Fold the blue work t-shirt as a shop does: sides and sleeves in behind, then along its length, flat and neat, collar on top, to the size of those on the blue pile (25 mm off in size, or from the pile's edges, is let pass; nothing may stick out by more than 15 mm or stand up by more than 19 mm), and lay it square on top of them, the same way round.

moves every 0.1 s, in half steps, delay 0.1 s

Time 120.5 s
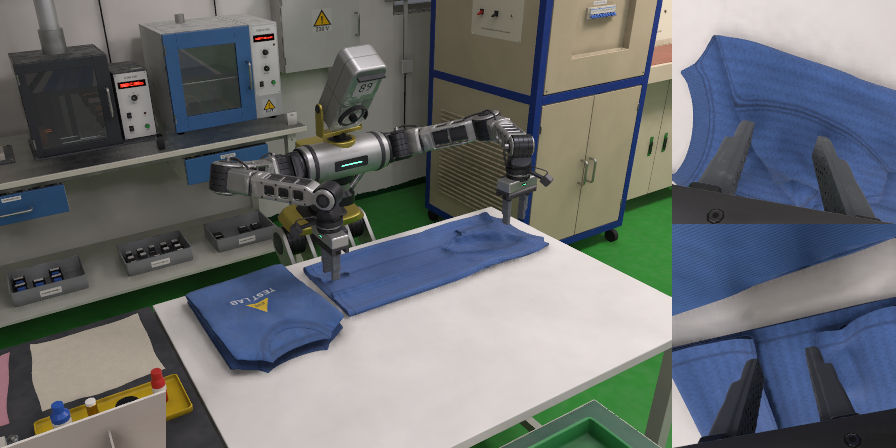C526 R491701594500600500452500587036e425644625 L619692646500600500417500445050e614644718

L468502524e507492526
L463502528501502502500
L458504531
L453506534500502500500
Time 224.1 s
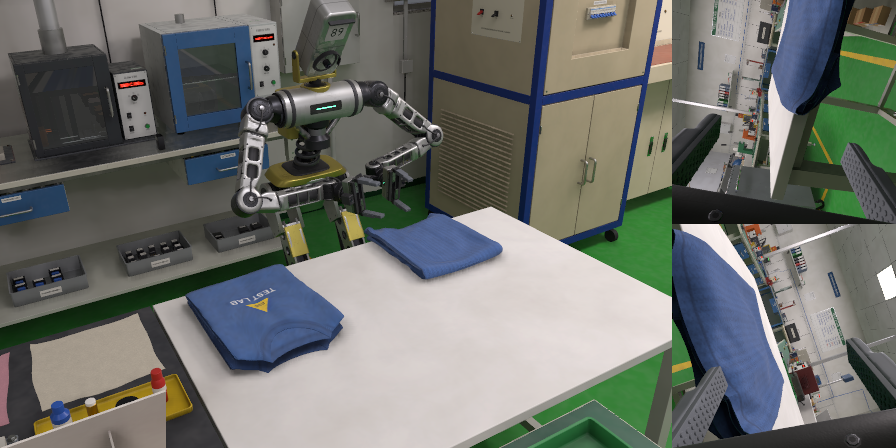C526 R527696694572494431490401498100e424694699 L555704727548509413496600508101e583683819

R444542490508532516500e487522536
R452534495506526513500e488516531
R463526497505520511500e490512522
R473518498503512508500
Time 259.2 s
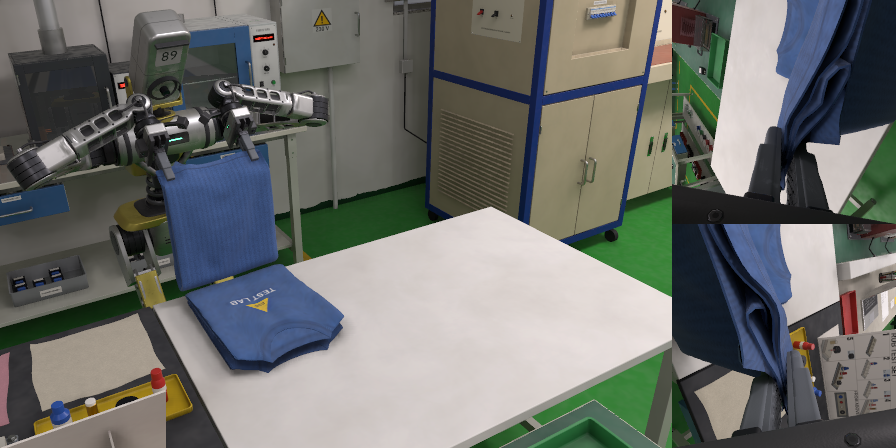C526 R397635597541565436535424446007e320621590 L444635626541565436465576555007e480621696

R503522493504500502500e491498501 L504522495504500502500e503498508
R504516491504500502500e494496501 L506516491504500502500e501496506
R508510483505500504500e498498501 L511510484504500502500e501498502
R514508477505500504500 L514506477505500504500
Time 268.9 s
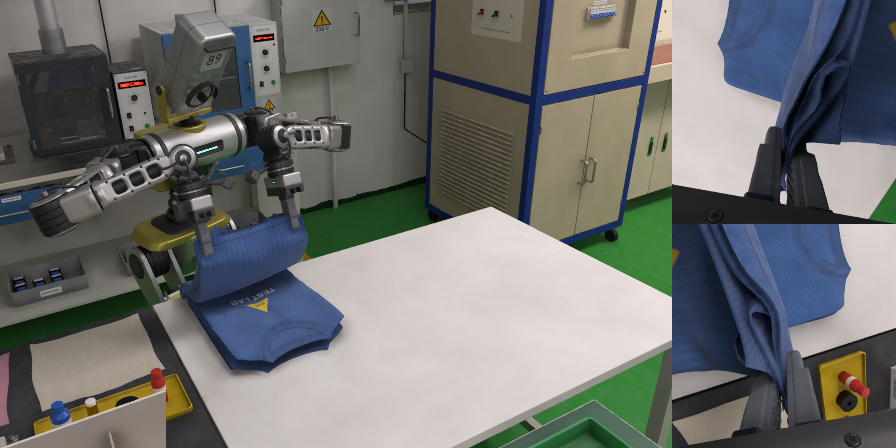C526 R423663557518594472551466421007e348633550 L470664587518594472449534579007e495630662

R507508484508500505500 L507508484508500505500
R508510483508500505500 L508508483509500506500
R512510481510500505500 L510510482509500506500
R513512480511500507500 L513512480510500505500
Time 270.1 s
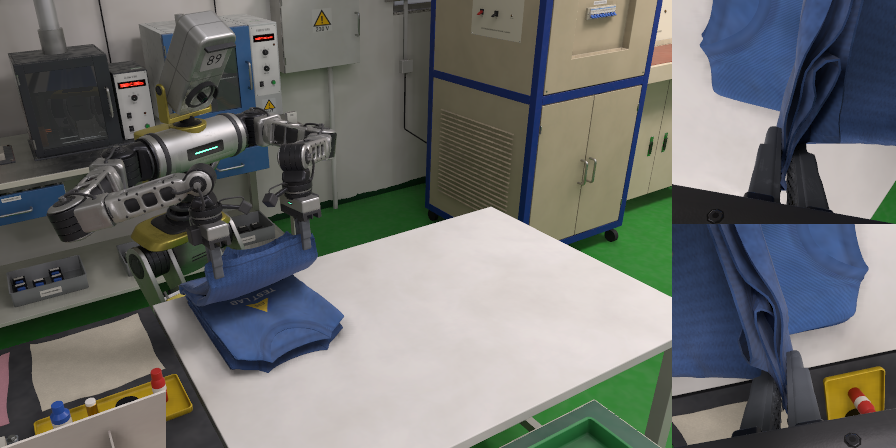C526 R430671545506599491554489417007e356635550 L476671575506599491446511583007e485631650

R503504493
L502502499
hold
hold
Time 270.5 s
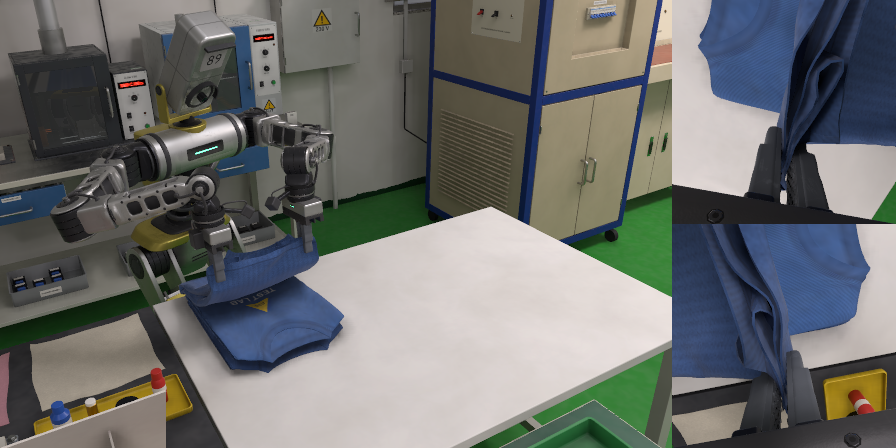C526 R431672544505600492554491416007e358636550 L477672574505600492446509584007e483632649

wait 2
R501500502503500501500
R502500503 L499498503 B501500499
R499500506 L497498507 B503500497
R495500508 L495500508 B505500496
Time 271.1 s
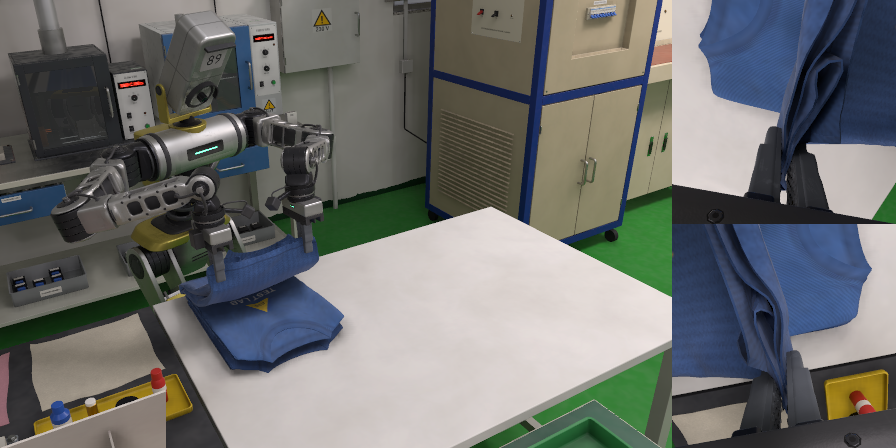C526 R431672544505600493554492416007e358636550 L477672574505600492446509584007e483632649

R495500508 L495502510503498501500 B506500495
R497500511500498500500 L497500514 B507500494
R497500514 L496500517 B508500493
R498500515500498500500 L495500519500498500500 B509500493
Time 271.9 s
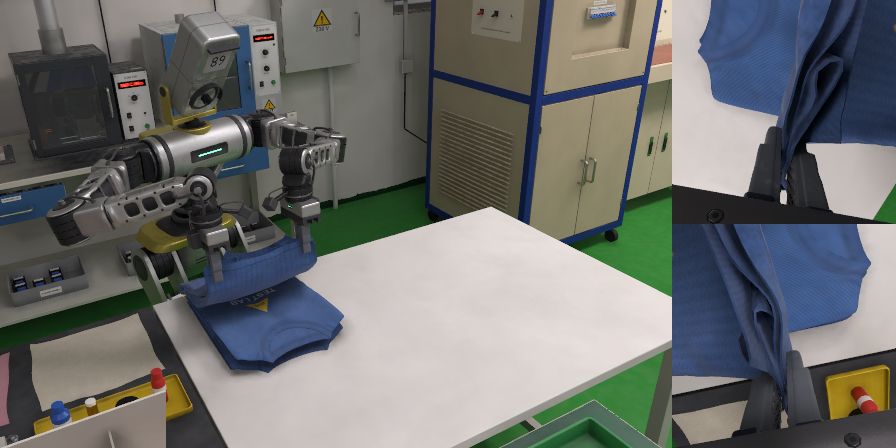C526 R429672544504600493553491416007e357636546 L476672573505600492447509584007e492633645

R501500521 L497500525501496502500 B510500491
R500500519500496500500 L497500525 B511500491
R502500518 L498500523500496500500 B510500492
R503500517503498501500 L499500522 B509500492
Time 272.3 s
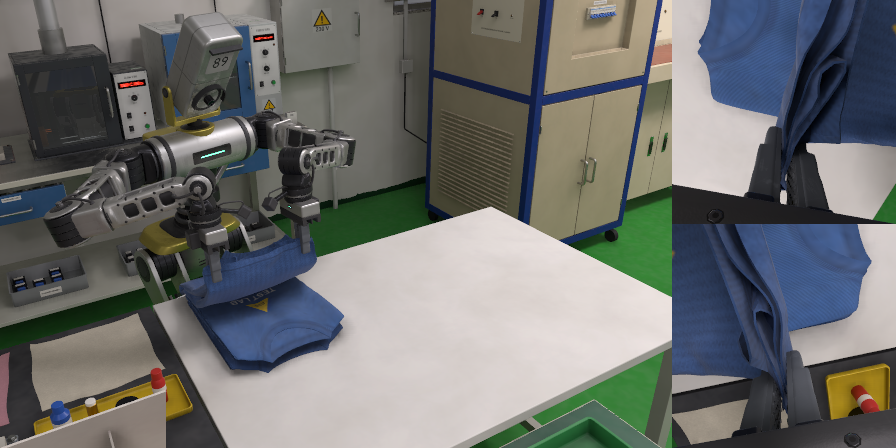C526 R429672544505600492553491416007e357636544 L476672573505600492447509585007e498634643

R503498517502496499500 L499500522503496501500 B508500493
R502500515500496500500 L500500519e512498511 B507500494
R503500512 L501500516500498500500e512496511 B506500495
R504500510500498500500 L502498515500498500500e510498513 B505500496
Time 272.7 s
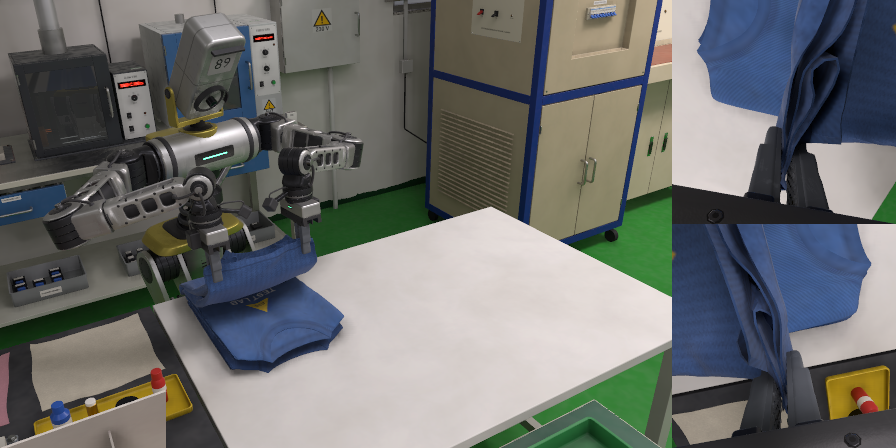C526 R429672544505600493553491416007e357636542 L476672573504600493447508584007e503635641

R504500507 L502500511 B504500497
R505500504500498500500 L503500508500498500500
R505498504 L503500505500498500500
R504498502501498502500
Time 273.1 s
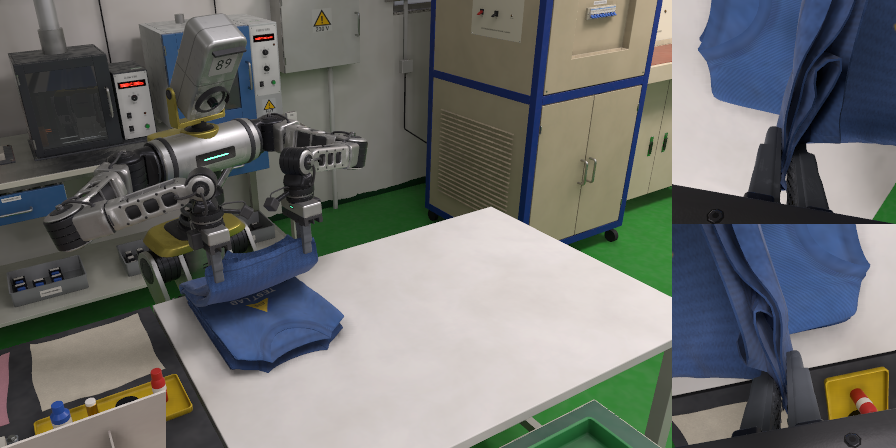C526 R430672544505600493553491416007e358636541 L477672573505600493447509584007e505635640

L501500502
hold
R500500500
R503500501 L501500502
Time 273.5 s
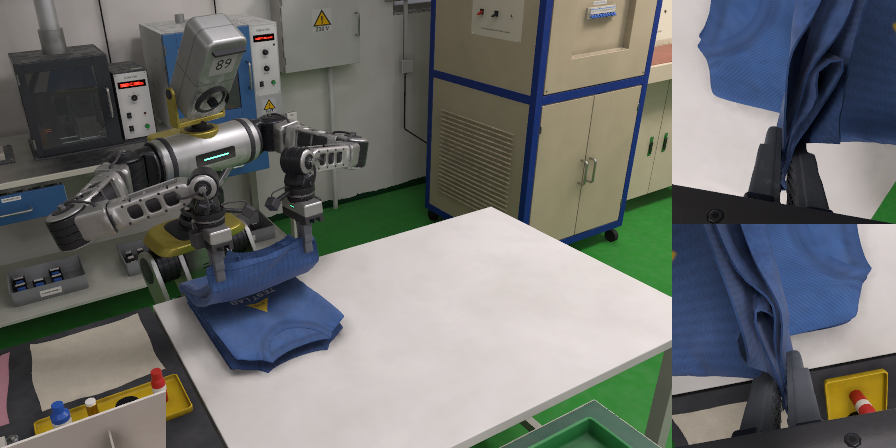C526 R431672544504600493554492416007e359636541 L477672574505600493446509584007e506635641

hold
hold
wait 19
R503500501 L501500502
L504500502 B500500497
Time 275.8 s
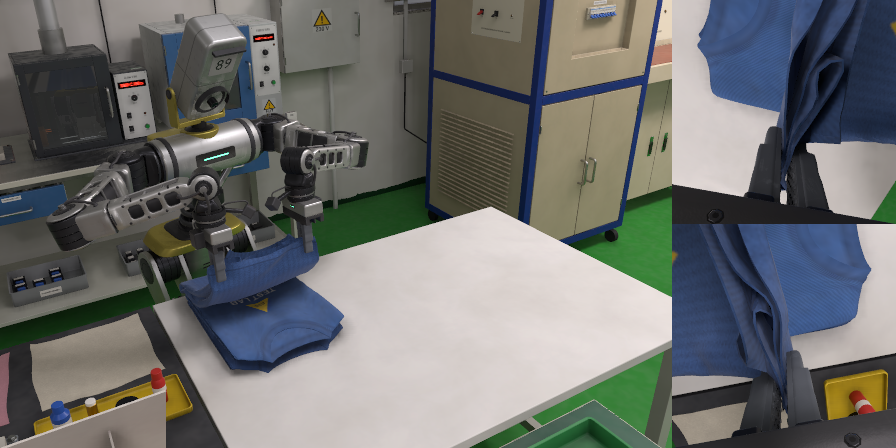C526 R431672544504600493554492416007e359636541 L477672574505600493446509584007e506635641

R506500501500498500500 L505500504500498500500 B500500494
R508500502 L505500504 B500500490
R511500503500498500500 L507500507500498500500 B500500487
R514500503500496500500 L511500510500496500500 B500500484
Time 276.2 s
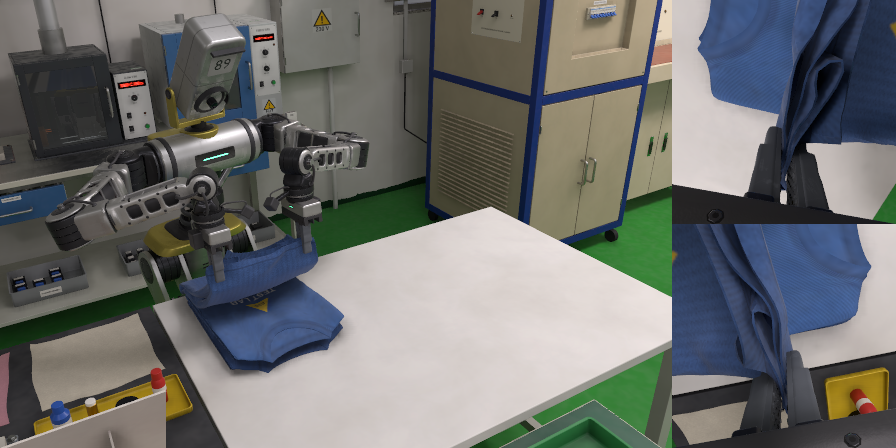C526 R430672544504600493553492416007e359636542 L476672573505600492447509585007e506635640

R518500506500494500500 L515500512501494502500 B500500481
R523500507500494500500 L518500514501494502500 B500500479
R528500506500494500500 L521500518500494500500 B500500478
R530498507500492500500 L523500521500492500500 B500500478
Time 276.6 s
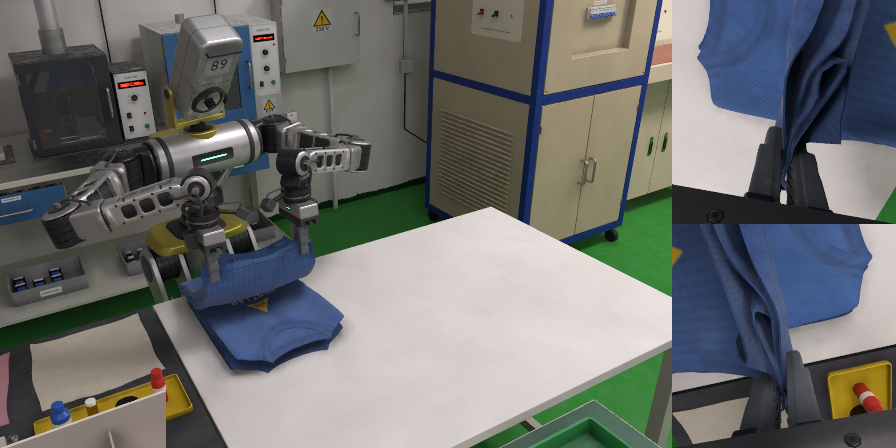C526 R427672543504600492551491415007e355636544 L474672572504600492449509586007e508636636

R533498508500492500500 L525500522502492499500 B500500479
R534500509500492500500 L527500521502492499500 B500500479
R533500508500492500500 L525500522500492500500 B500500480
R532500506502492499500 L524500520501492502500 B500500482
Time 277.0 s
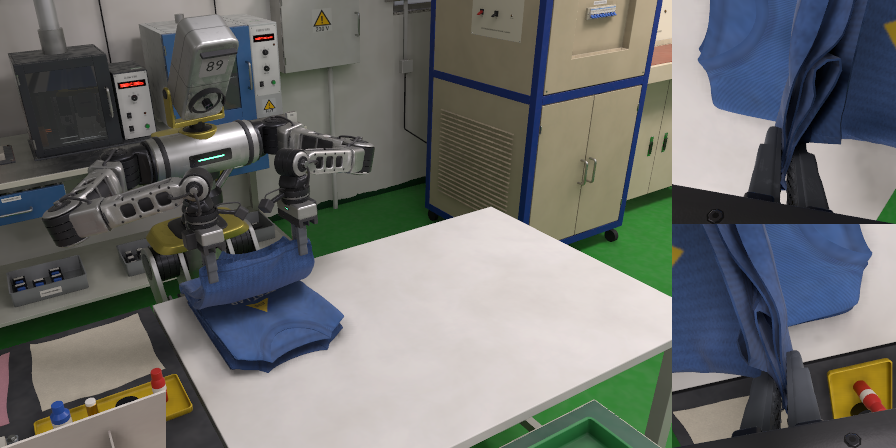C526 R427672543504600492551491415007e355636547 L474672572505600492449509586007e510636634

R530500507502492499500 L523500519501494502500 B500500485
R529500508500494500500 L521500518500494500500 B500500488
R525498506500494500500 L518498517500494500500 B500500492
R519498505 L515498512502494499500 B500500495
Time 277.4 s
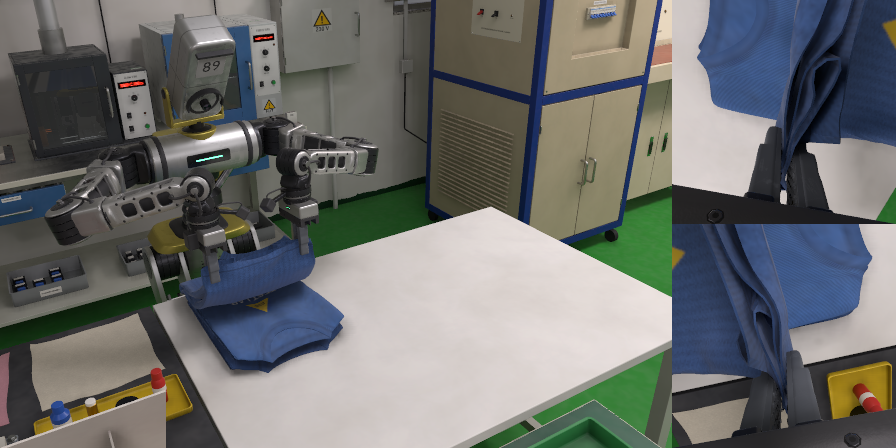C526 R429672544505600493552492415007e356636548 L475672573504600492448509585007e512637634

R517500504500496500500 L512500509
R512500504 L510500508500498500500
R508500502 L507500507
R506500501 L505500504500498500500
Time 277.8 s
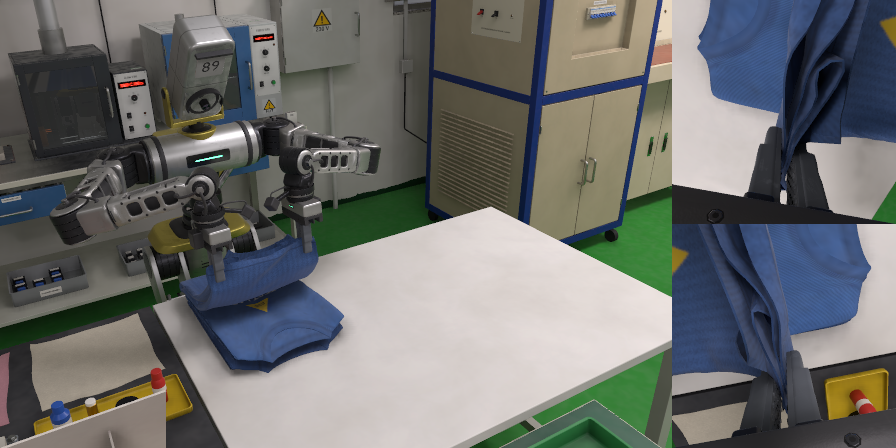C526 R431672544505600493554491416007e358636548 L477672574505600493447509584007e513637635

hold
R500500500
hold
R500500500501498502500
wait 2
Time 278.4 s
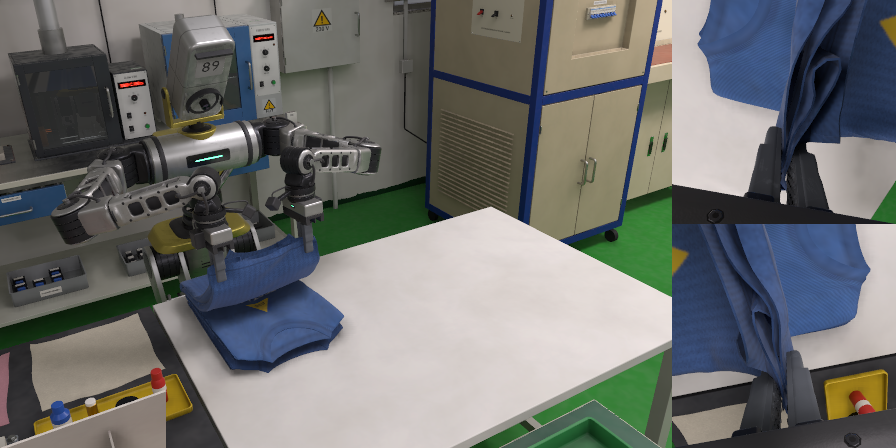C526 R431672544504600493554492416007e359636548 L477672574505600493446509584007e514637636

hold
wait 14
R502502496503500501500 L502502496503500501500
R504506491504500502500 L505506490504500502500e497490495
R506510487505500504500 L506508487505500504500e497486495
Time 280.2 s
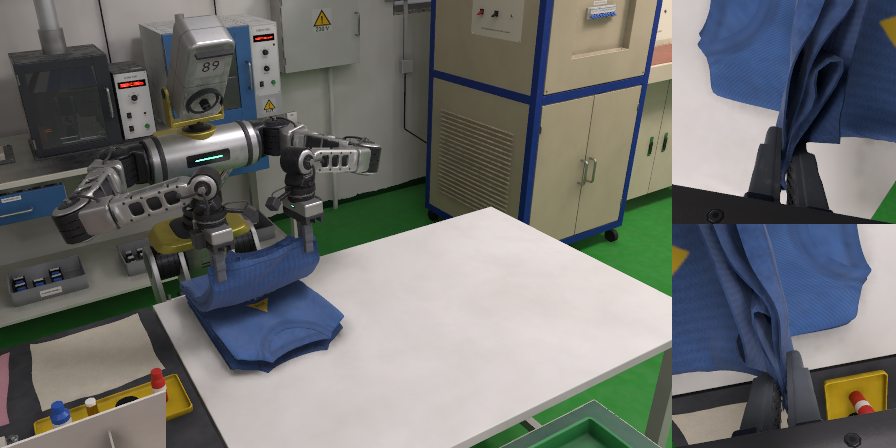C526 R431672544504600494554492416007e359636548 L477672574505600493446508584007e513637636

R506510487507500503500 L506508487505500504500e496488493
R506510487507500503500 L508510486508500505500
R507512484507500503500 L509512485508500505500
R507516484508500505500 L508516483508500505500
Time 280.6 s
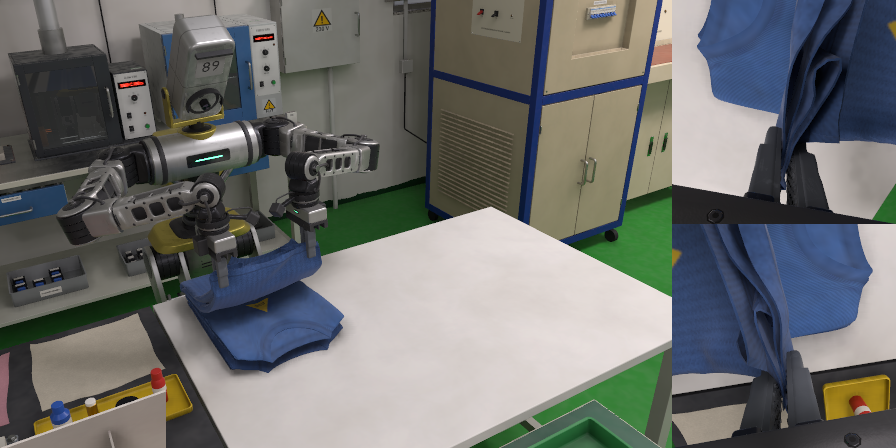C526 R433675541501600498554498416007e363637549 L479675571501600498446502584007e512635633

R509518485508502505500 L508518483508500505500
R509518485509500506500 L509520485509500506500
R511520484509500506500 L511520484509500506500
R511522484509500506500 L511522484509500506500
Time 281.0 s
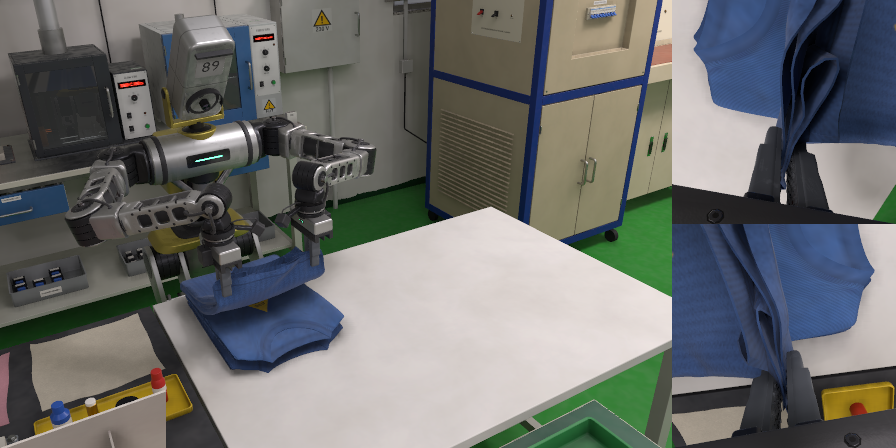C526 R435678538498600503554504416007e366638549 L481678568498600503446496584007e510637631

R509524485509500506500 L509522485510500505500
R508522486510500505500 L509522485510500505500
R509522488509500504500 L508522486508500505500
R509520488508500505500 L507520489508500505500
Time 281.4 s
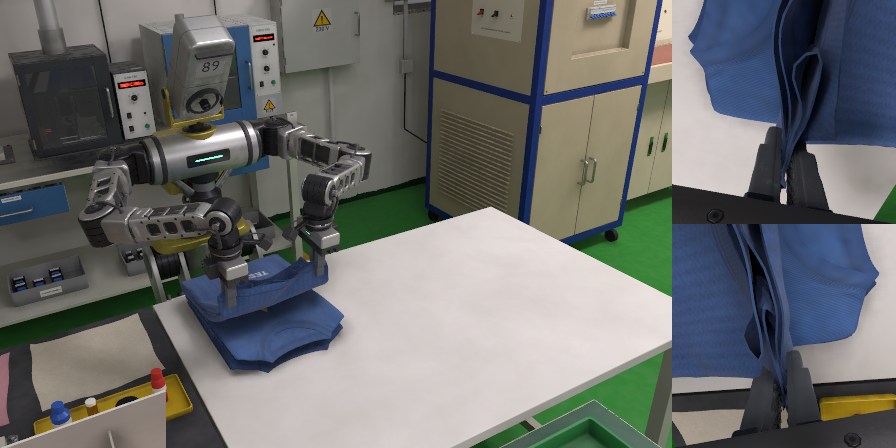C526 R437683535493599511554513417007e372639550 L483683564493599511446487583007e507638627

R507518489506500506500 L506518491508500505500
R505516490505500504500 L506516491507500503500
R504516491507500503500 L506516491505500504500
R503514493507500503500 L505514492505500504500
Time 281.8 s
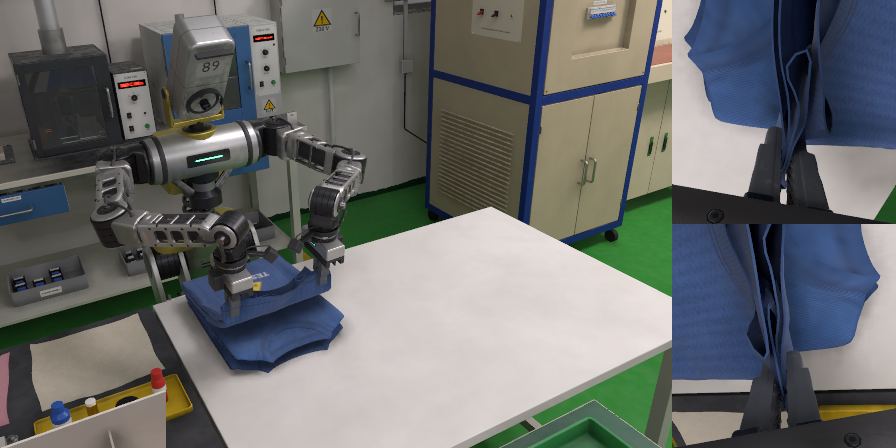C526 R438687532490598515553518417007e378640552 L485687562490598516447481583007e503640624

R504512495505500504500 L503512493504500502500
L502506496503500501500
hold
R500500500 L500500500
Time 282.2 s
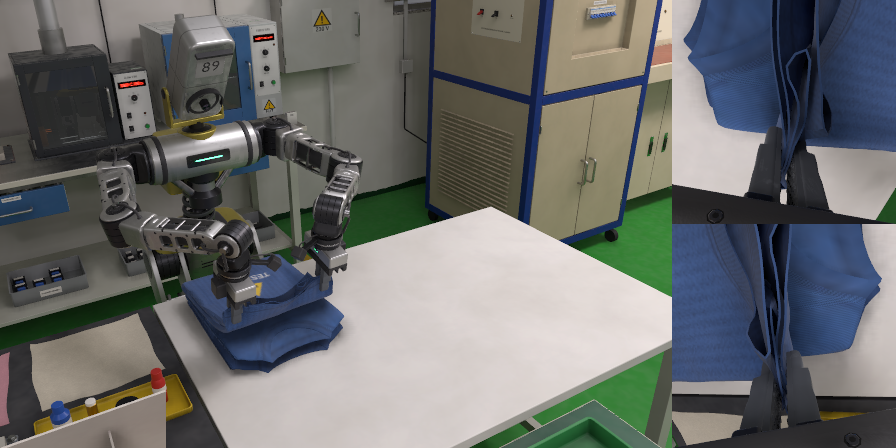C526 R439689531488597519553523418007e382641553 L485689561488597519447478582007e501641622

hold
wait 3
R501504497503500501500 L502502499503500501500
R501506494 L502506496504500502500
R501510494504500502500 L503510493504500502500
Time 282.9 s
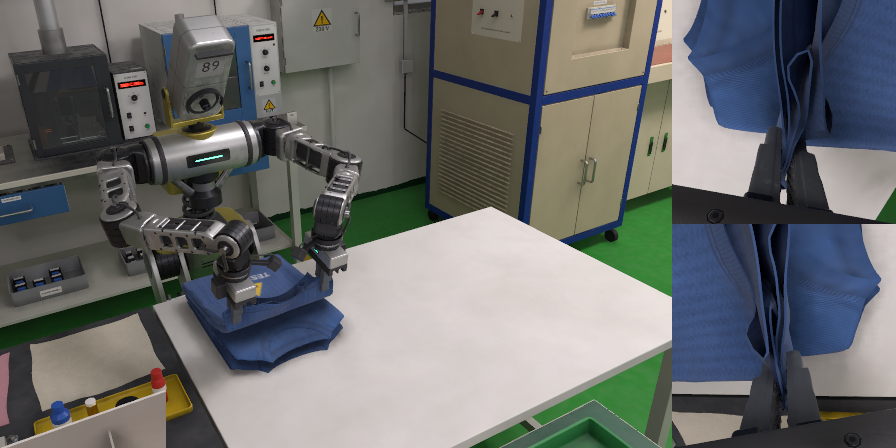C526 R439690531488597520553523418007e383641553 L486690561488597520447477582007e500641621

R501510494504500502500 L501510494504500502500
R503512493504500502500 L501512494504500502500
R503512493505500504500 L503514493505500504500
R503514493505500504500 L505516492505498504500
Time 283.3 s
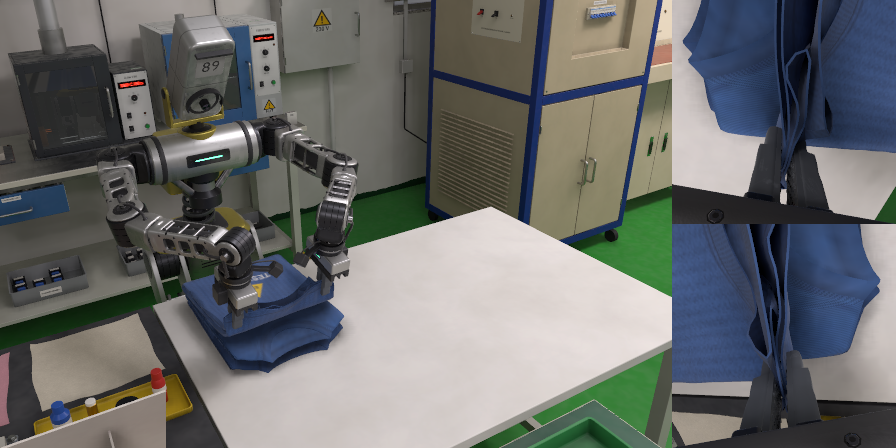C526 R440692529486597522552526419007e385642554 L486692560486597522448474581007e498641619

R503516493504500502500 L505516492506498501500
R503516493504500502500 L503514493506500501500
R503514493504500502500 L502514496
R504512495504500502500 L502514496501500502500
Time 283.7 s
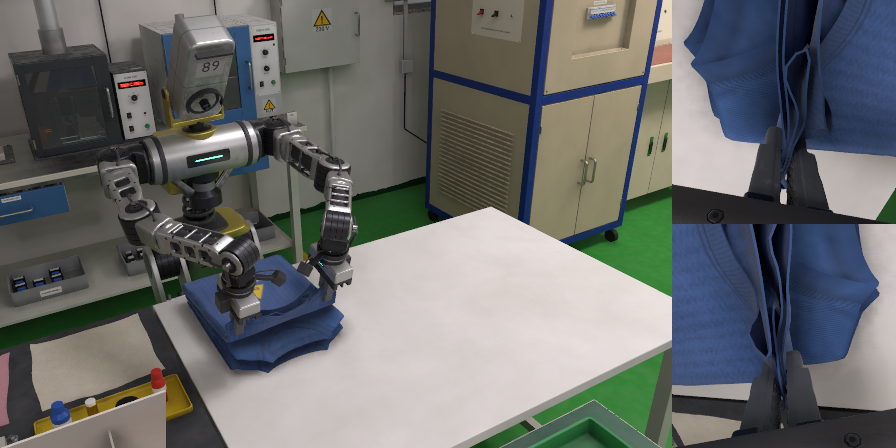C526 R440695528484595525552530420007e391642557 L487695558484595526448470580007e492642616

R504512495 L502512496501500502500
R502510496501500502500 L502510496504500502500
R501508497501500502500 L502508496
R502506499 L501504497
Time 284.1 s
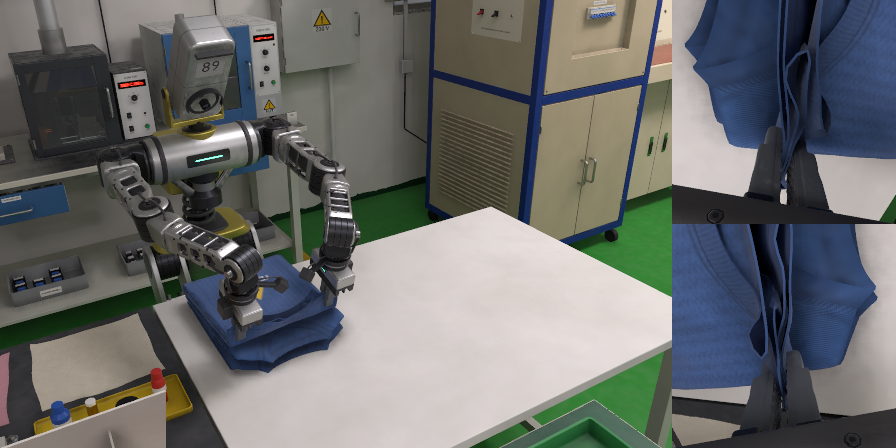C526 R441698527483595527551532420007e397642560 L488698557482595527448468579007e489643614

hold
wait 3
L500502500
hold
L502504499
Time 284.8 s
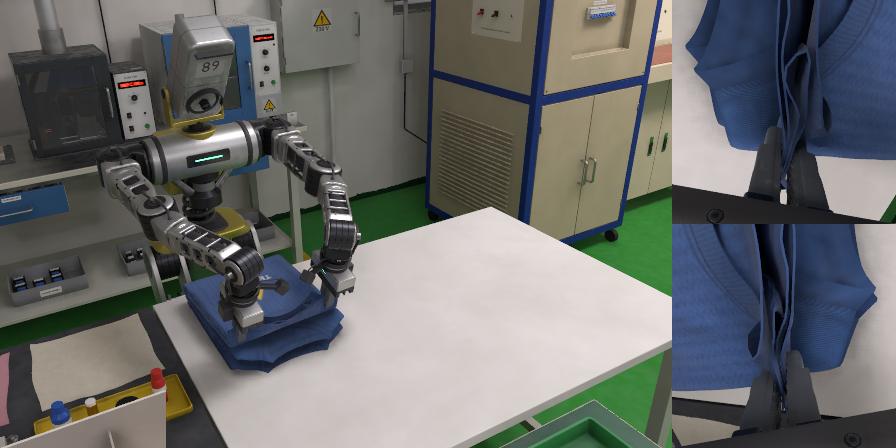C526 R441698527483595527551532420007e398642562 L488698557482595527448467579007e488643613

hold
L500502500
hold
hold
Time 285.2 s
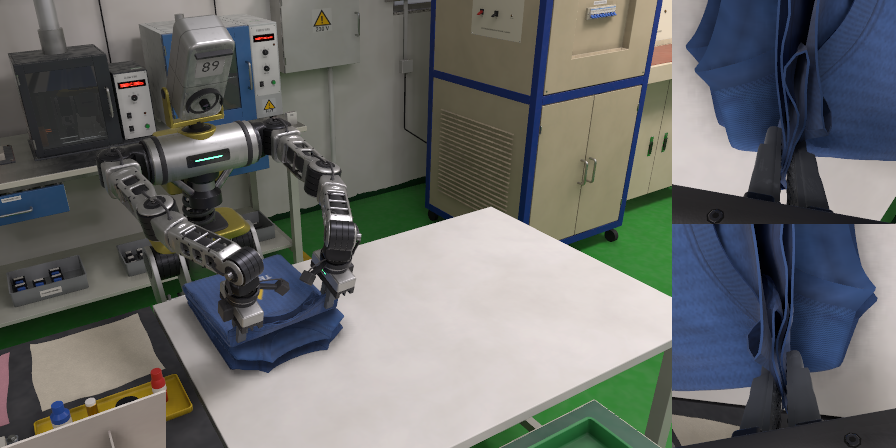C526 R441698527483595527551532420007e398642562 L488698557482595527448467579007e487643613

L500500500
hold
R500500500500500500521 L500500500500500500521
hold
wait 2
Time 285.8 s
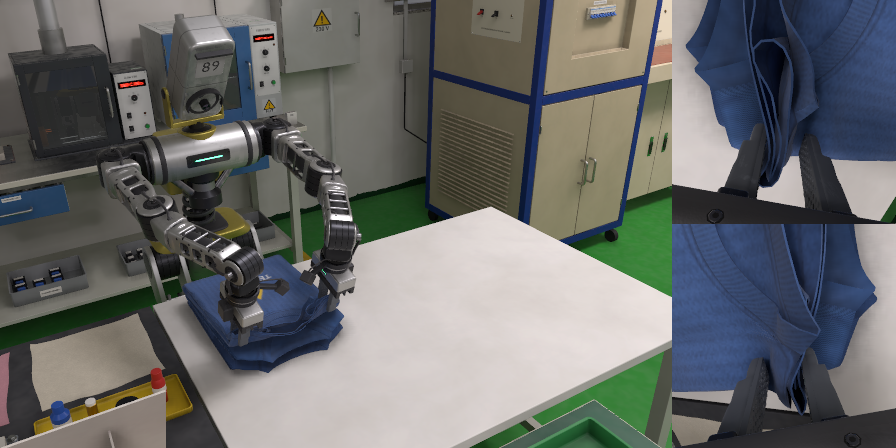C526 R441698527483595527551532420028e398642561 L488698557482595527448467579028e488643613

R500500500
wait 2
R502500496499500498500 L502500496497500499500
R505502492496500498500 L505502492496500498500
R506502491495500496500 L506502491495500496500
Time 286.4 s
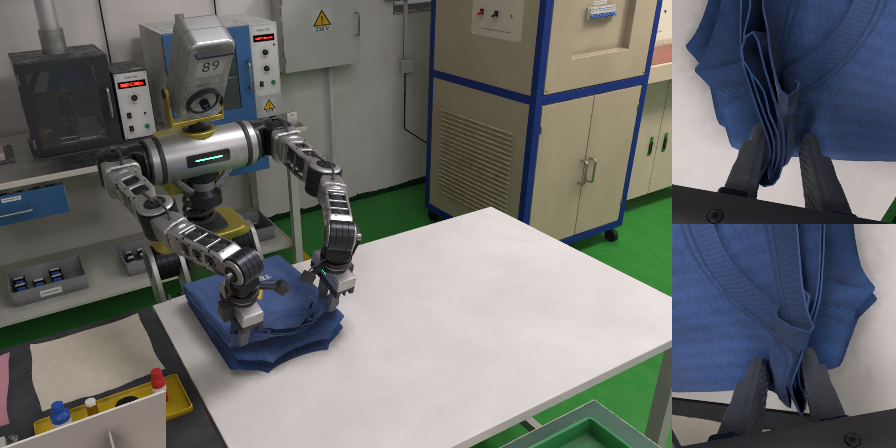C526 R441698527483595527551532420028e399642562 L488698557482595527448468579028e488643613

R505502490495500496500 L505500492495502496500
R505502490493500497500 L506500491493500497500
R506500491493500497500 L505502490493500497500
R507500489493500497500 L507502489493500497500
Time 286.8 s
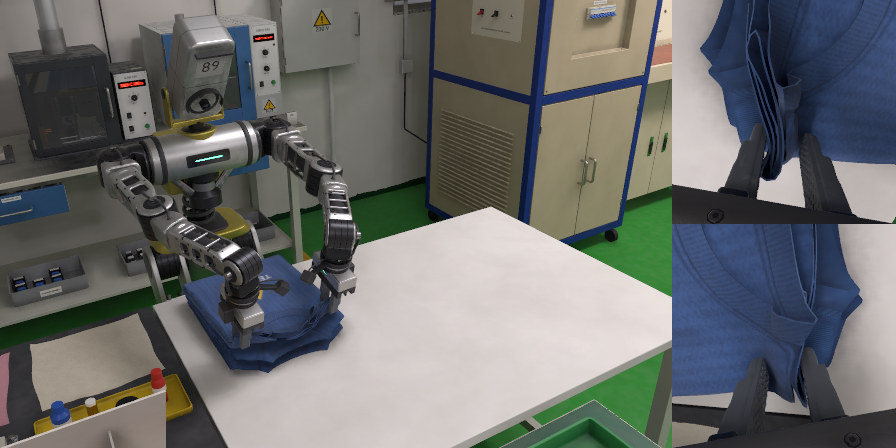C526 R443699525485596523552528419028e398642561 L489699555485596523448472581028e488643614

R506502487492500495500 L507500489492500495500
R509502488492500495500 L509500488492500495500
R508502486492500495500 L509502485492500495500
R509500485492500495500 L509502485491500494500
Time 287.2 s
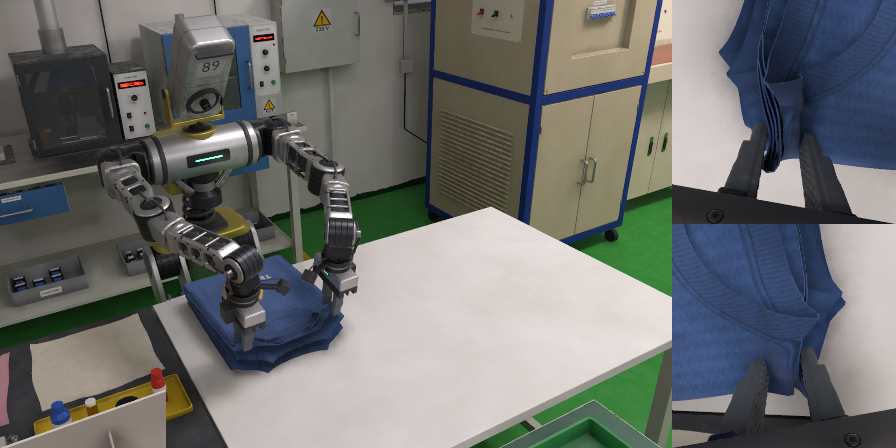C526 R444699522488598518553522418028e397642560 L491699552488598518447478582028e489643614

R508500483491500494500 L509500485491500494500
R511500484491500494500 L509500485491500494500
R510502482490500495500 L510500482490500495500
R511500484490500495500 L511500484490500495500
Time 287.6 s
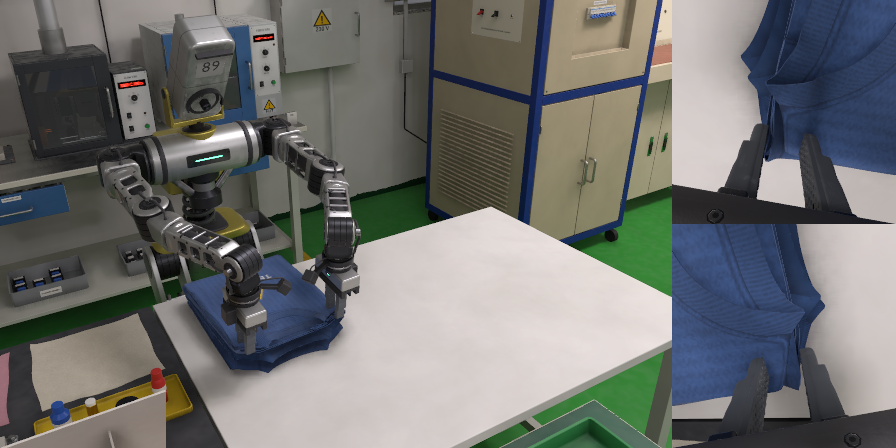C526 R446699519493599512554514417028e397642560 L493699549493599511446487583028e490642614

R511500484489500493500 L511500484490500495500
R509500485490500492500 L508500483490500495500
R508500486491500494500 L509500485491500494500
R509498488492500495500 L507498489491500494500
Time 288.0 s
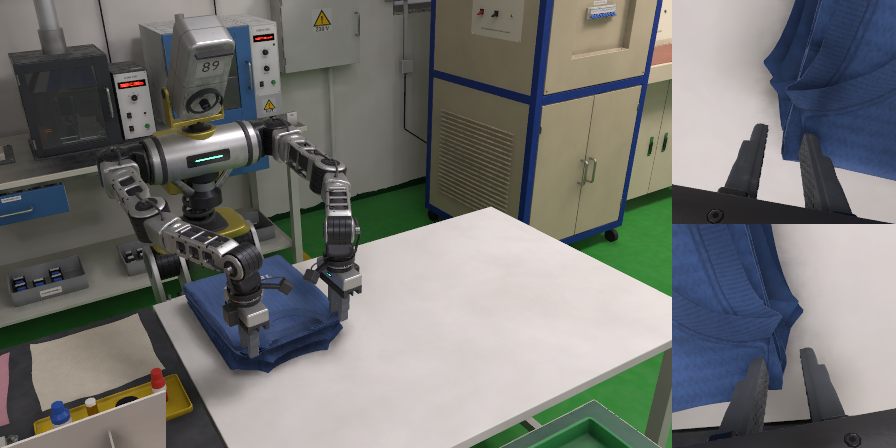C526 R449699515498600504554505416028e394642559 L495699545497600504446495584028e491642615

R508498490492500495500 L506498491492500495500
R505496492493500497500 L507496493493500497500
R502494492494500499500 L503494493495500496500e508490505
R503490493496500498500 L501490494496500498500
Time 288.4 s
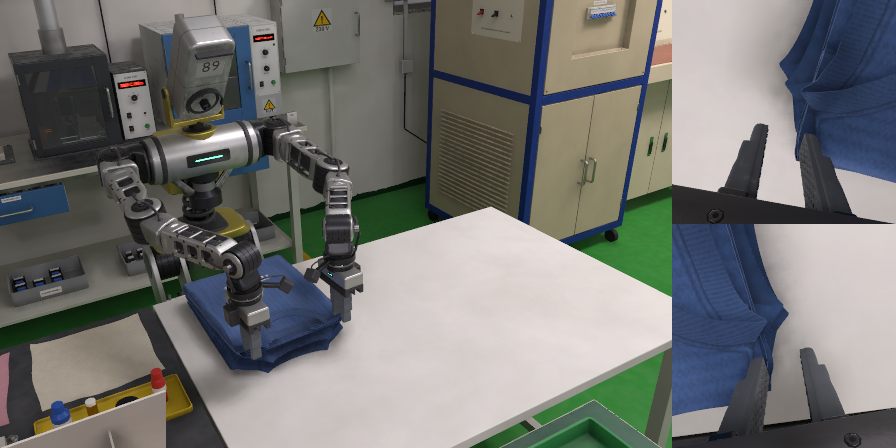C526 R450699513501600500554499416028e393642558 L497699543500600499446501584028e492642616

R502488496496500498500 L502488496496500498500
R502488496496500498500 L502488496
R502490499496500498500 L502490496497500499500
R500494500 L499494498497500499500
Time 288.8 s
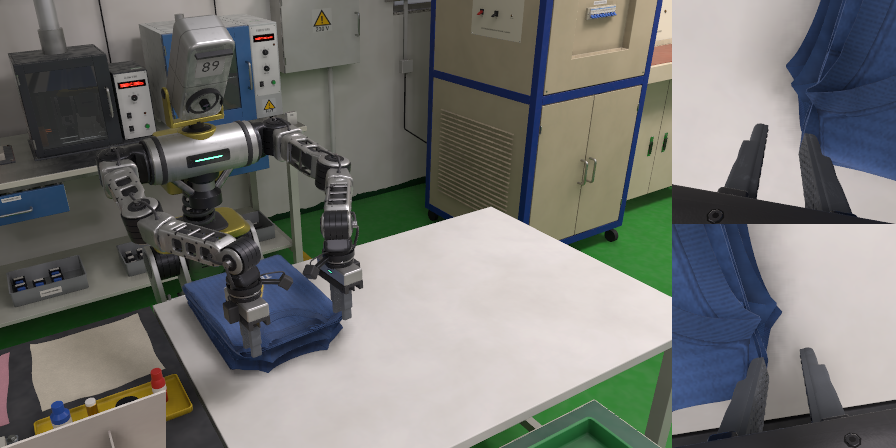C526 R451696512502600496554496416028e391641557 L497696543502600497446504584028e494640617

R500498500 L500498500
hold
hold
R500492500500500500540 L498492501500500500540
